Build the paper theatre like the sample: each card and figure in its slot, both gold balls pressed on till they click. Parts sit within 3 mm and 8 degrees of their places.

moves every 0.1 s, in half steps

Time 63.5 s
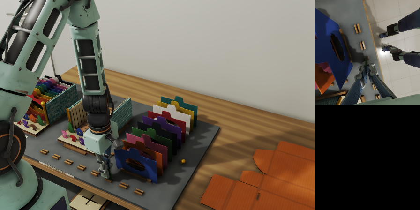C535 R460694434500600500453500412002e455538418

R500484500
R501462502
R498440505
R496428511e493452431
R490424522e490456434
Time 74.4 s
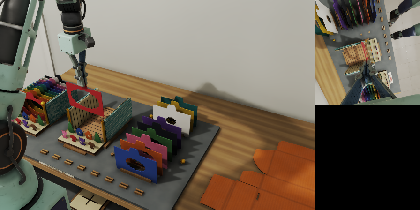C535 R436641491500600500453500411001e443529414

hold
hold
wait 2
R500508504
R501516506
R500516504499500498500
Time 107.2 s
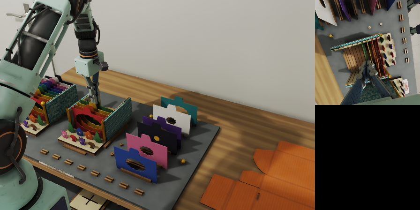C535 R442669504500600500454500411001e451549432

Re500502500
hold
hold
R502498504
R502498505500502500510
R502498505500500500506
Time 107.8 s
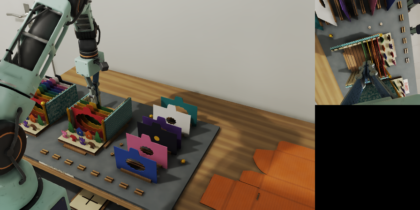C535 R442669504500600500453500412003e451549432

hold
hold
hold
hold
hold
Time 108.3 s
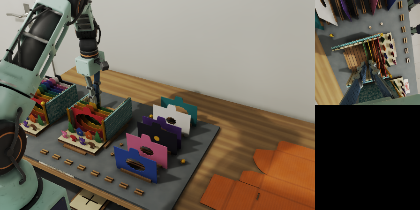C535 R442669505500600500454500411012e451550432

hold
hold
hold
R500482500
R502462499500500500514
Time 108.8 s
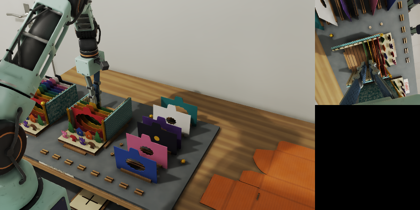C535 R442667505500600500454500411012e451549431

R511450500
R524454500501500497500
R550470504e522494486
R573488507502502499500
R596500509
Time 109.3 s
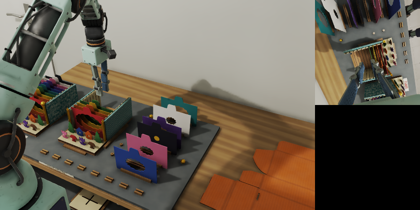C535 R453658505501600501453501412026e454546427

R603504510502500499500
R608504511
R607504509504500498500
R612504509
R609504508503500497500e543538498
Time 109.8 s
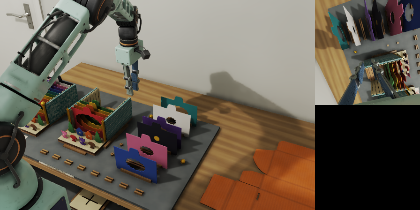C535 R481659508501600503453503412026e465553427

R608504511503500497500
R610504510504500498500
R608504511504500498500
R607506509503500497500
R594512508503500497500
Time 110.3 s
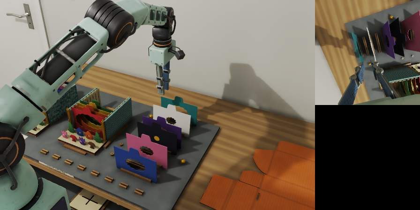C535 R511660510503600505453505412026e475568428

R578516509503500497500
R549520506
R522522505
R505516502
hold
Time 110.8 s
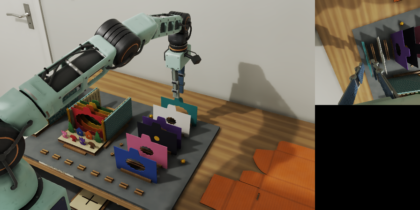C535 R522665511504600506453507412026e477580431

hold
hold
hold
hold
hold
R504512505503500501500
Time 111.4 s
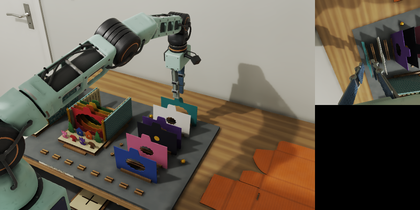C535 R522665511504600506453507412026e477580431

R507526510
R506530508
R500524504500498500474
R497512499
R498506495
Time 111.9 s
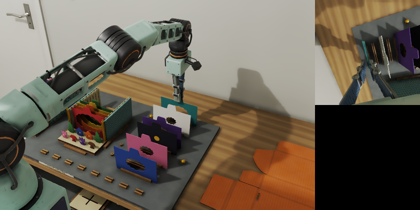C535 R523671512503600507454508412015e478585433

hold
R499500498
hold
hold
hold
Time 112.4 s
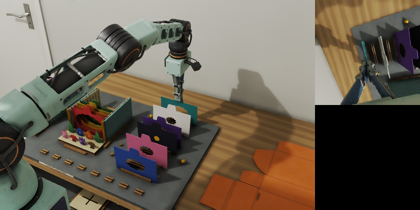C535 R523671512503600507454508412001e478583432

hold
hold
hold
R501480502
R500460500
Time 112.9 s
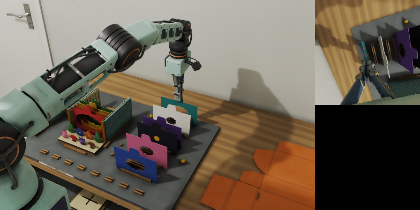C535 R523669512503600507454507412001e478583432

R496428500
R488422499
R479424498
R468426497e493452490
R459434497498500501500e490454487
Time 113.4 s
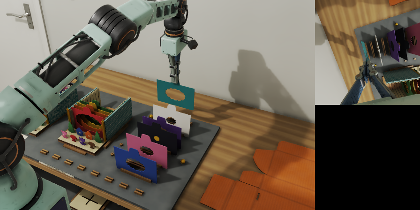C535 R518649512504600507454508412001e476571429

R452442495
R437448497497500503500
R428456495
R419464495496500502500
R412470494
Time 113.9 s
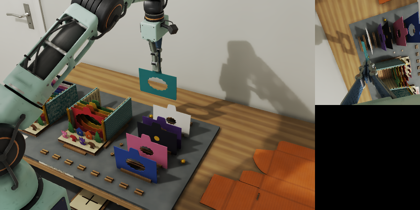C535 R502637511503600505454506411001e469556425

R404476495496500502500
R401482494
R396488494497500503500
R396492492497500503500e471470493
R396496494497500503500
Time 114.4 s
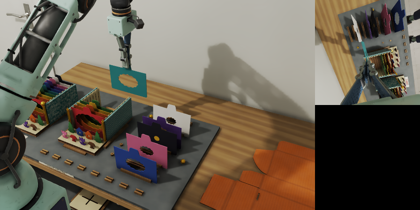C535 R471633509502600503454503411001e459544422

R399498495496500502500
R399504495496500502500
R405512494497500503500
R423522495497500503500
R444528497
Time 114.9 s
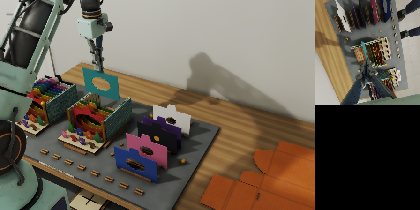C535 R449635508500600500454501411001e450539423

R469532499
R487530499
R497520499
hold
hold
hold
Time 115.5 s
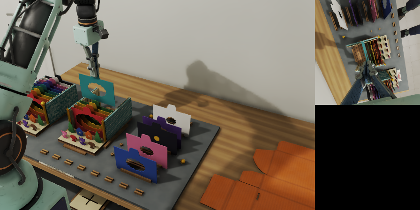C535 R444641508500600500454500411001e449541425

hold
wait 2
R500510500e510506502
R501520502
R501526502
R500530500
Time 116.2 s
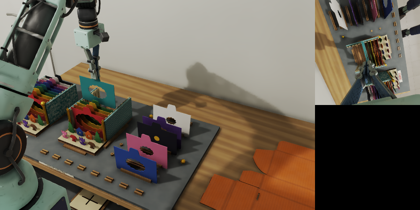C535 R445644508500600500454500411001e450542426

R500542500
R500558500
R500572500
R500576500
R500568500
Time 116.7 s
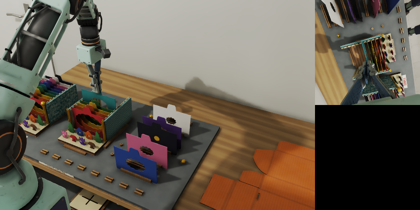C535 R444661508500600500454500411001e451548431

R500554500
R500538500
R500522500e509514505
R500510500e507508501
hold
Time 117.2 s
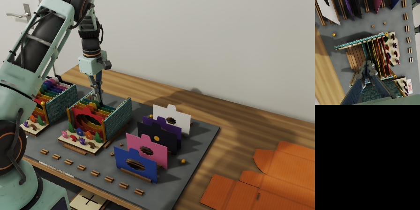C535 R444669508500600500454500411001e452553434

hold
hold
hold
hold
R501502502
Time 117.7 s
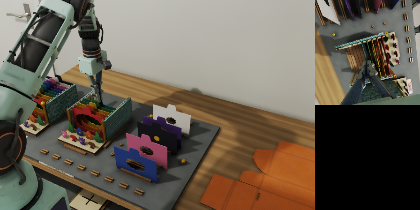C535 R444669508500600500454500411001e452553434

R502500505500500500510
R502500505500500500506
hold
hold
hold
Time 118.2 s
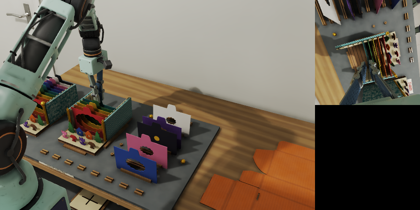C535 R445669509500600500454500411012e452553434

hold
hold
hold
R500482500
R501460497
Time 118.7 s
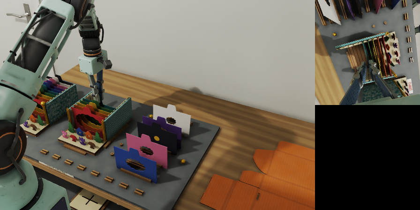C535 R445668508500600500454500411012e452552433

R504440494
R509432485500500500514
R516442468
R528456450
R538476433e524456445
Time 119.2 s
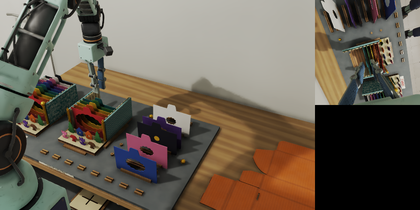C535 R448653502500600500454500411026e452541424

R545492420
R551500409
R552502406
R554502405
R552504406
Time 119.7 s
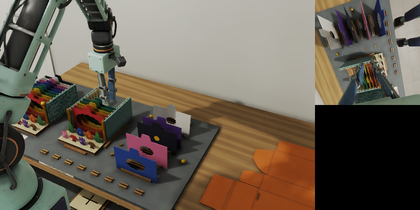C535 R462652478500600501454501411026e457530407

R552504406e510474439
R552504406e510476439
R553502408
R553504408
R548510412
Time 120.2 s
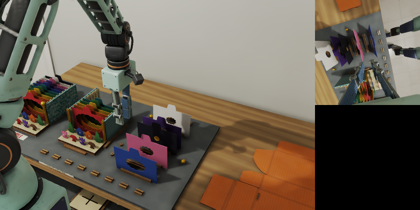C535 R476653453500600501454501411026e458523390

R544518419
R535532436
R526544455
R516544477
R505538491
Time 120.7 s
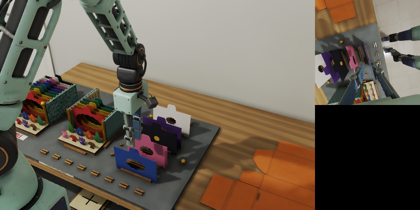C535 R484662438499600500454500411026e462524386

R499522498
hold
hold
hold
hold
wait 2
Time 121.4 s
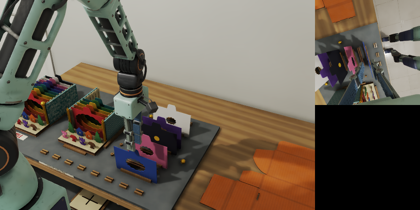C535 R484665437500600500454500411026e463525388

R500514500e511508506
R499528503e517514514
R499530503e516516517
R499522503499500498474e511512515
R501512502e507508510
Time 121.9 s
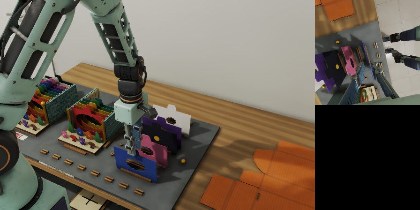C535 R484671438500600499454500411018e466528391

R502506504
R502502504
hold
hold
hold
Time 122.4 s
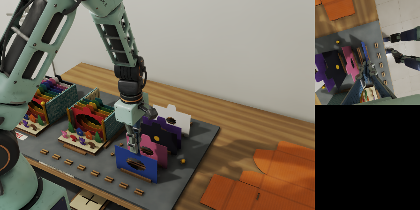C535 R484671438500600499454500411001e467528392

hold
hold
R500482500
R501460502
R496436506
R492422512
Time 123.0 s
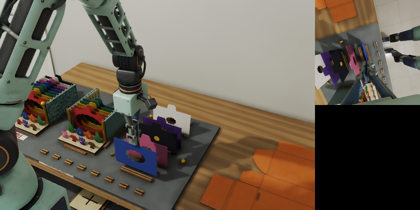C535 R484661439501600500454500411001e462524388

R488422521
R484428532
R479434545
R472440554
R466446566e492500512
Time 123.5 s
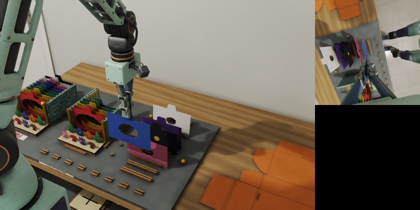C535 R478642450501600499454500411001e452519385

R460452577
R458462582
R453468589
R452474594
R452478594
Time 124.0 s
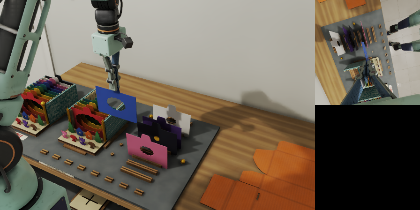C535 R466633474501600499454499411001e453522395

R451482597
R450486597
R448492598e503542571
R451498595503500501500
R457508585
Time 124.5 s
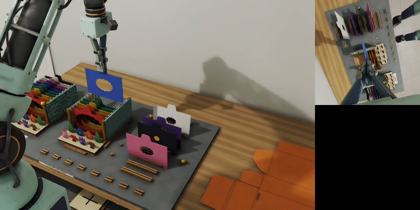C535 R454630497500600499454499411001e453533414

R462518572
R469530558
R480538542
R488538523
R495536509
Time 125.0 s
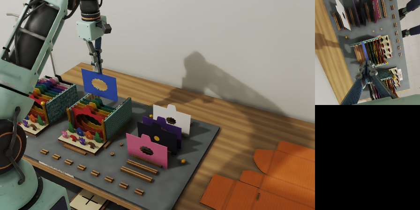C535 R446639511500600499454500411001e451544427

R499522503
hold
hold
hold
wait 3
R501510497
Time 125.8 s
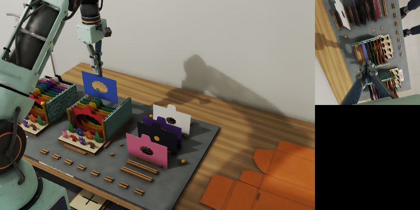C535 R446641512500600500454500411001e451544428

R501520497
R502524499
R501526502
R500542500e508520512
R500560500e509526516
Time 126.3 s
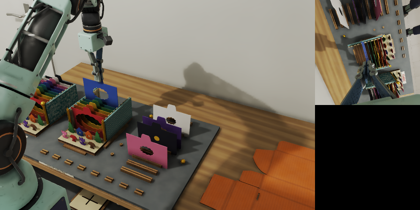C535 R447650511500600499454500411001e452547430

R500572500e508528518
R500576500e507530521
R500568500e505528520
R500556500e503526516
R500536500e503518512
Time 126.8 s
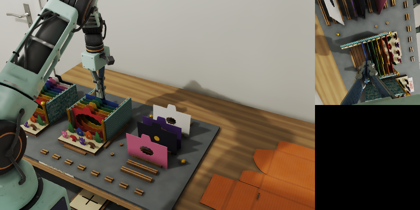C535 R447668511500600499454500411001e453555435

R500520500
R500508500
hold
hold
R502500504500500500500
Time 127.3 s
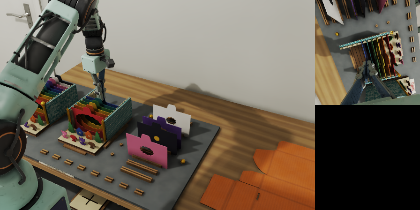C535 R447670511500600500454500411001e453556435

R502498505500500500510
R502498505500500500506
hold
hold
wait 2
R499482498
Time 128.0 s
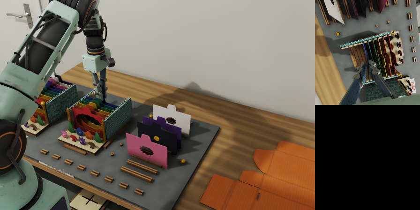C535 R447669512500600500454500411012e454557436

R501462497
R507448497
R517450490500500500514
R540462477
R567478463e535478465
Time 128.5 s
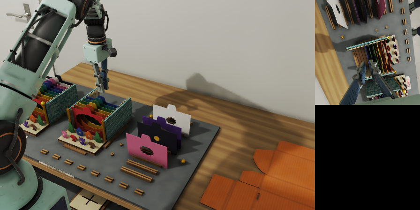C535 R451658510501600500454500411020e455550430

R585494455e544484462
R593502449e545486460
R594506447e544490461
R597506447e542492461
R597508448e540496462
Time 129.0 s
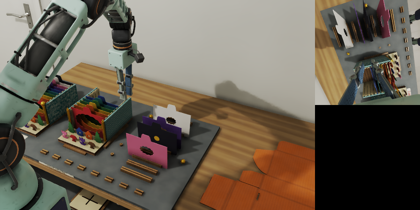C535 R476658496500600500454500411026e466546419

R597508448e540498462
R595508448e539502465
R592508450e537504466
R582512454e533508472
R567516463e528510479
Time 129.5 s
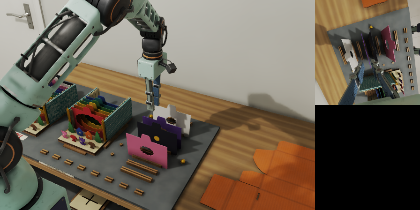C535 R501660483500600500454500411026e477547410

R538522478e518512492
R516524493e509512500
R504518498e503508503
Re501502502
hold
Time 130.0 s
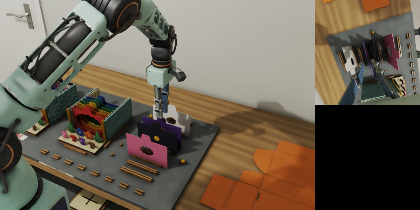C535 R506665480500600500454500411026e480549409

hold
hold
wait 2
R500512500
R500526500
R500528500
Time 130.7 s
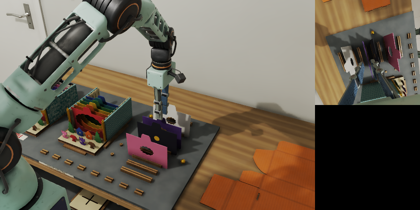C535 R506667480500600500454500411026e480550410

R500522500499500498474
R500514500
R500508500
hold
hold
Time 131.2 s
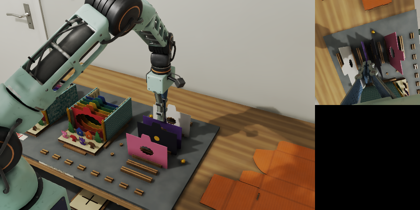C535 R506671480501600499454500411001e480552411

hold
R499480498
R497456499
R493434503
R488424508e485468481
